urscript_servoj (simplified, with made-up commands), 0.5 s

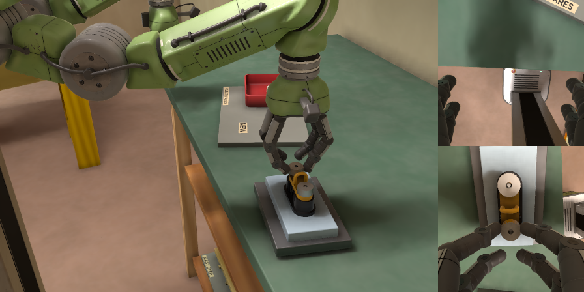R joints 21 -18 79 51 121 146 -70, 463 -345 90, 0 0 -100, -98 18 0, 20, tips 19 -18 147, 18 18 146, -18 14 145, -18 -14 145. L joints -9 -53 86 83 113 156 -148, 356 155 96, 0 0 -100, 0 -100 0, 126, tips 18 74 147, 18 -74 147, -18 -74 147, -18 74 147. Torso joints 843. Base. Camera 168 -927 491, 24 83 -50, 95 -30 -3
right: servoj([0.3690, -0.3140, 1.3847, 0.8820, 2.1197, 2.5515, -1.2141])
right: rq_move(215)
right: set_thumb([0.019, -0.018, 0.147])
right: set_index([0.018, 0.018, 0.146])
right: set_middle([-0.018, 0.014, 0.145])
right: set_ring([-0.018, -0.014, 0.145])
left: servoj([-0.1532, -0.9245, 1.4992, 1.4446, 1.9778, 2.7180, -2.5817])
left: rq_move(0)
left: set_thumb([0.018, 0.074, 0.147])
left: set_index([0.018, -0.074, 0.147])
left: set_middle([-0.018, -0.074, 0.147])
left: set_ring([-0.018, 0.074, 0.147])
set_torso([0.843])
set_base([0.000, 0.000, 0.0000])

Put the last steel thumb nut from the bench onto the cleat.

right: servoj([0.3693, -0.3129, 1.3827, 0.8841, 2.1210, 2.5491, -1.2130])
right: rq_move(198)
right: set_thumb([0.019, -0.022, 0.147])
right: set_index([0.018, 0.023, 0.147])
right: set_middle([-0.018, 0.019, 0.145])
right: set_ring([-0.018, -0.019, 0.145])
set_base([0.000, 0.000, 0.0001])
